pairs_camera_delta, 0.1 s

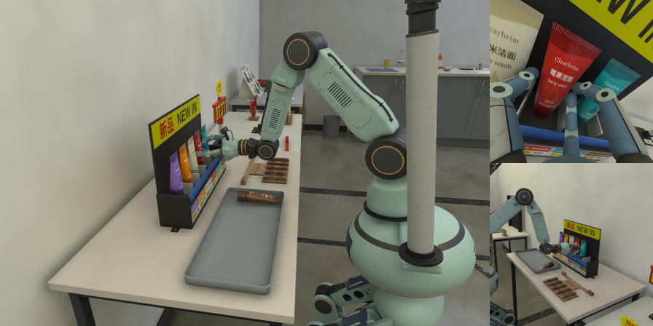R -159 -55 1184, -95 1 30, 28 -35 89, 40, tips 0 -63 146, 9 5 146, -9 5 146. Base. Camera 567, -1 -92 -39

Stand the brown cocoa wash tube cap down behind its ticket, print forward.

position x=+8 y=-1 z=-2 grip=-1 thumb thumb_x=+0 thumb_y=+0 thumb_z=+0 index index_x=+0 index_y=+0 index_z=+0 middle middle_x=+0 middle_y=+0 middle_z=+0 | base forward=+0 left=+0 turn_left=+0.0
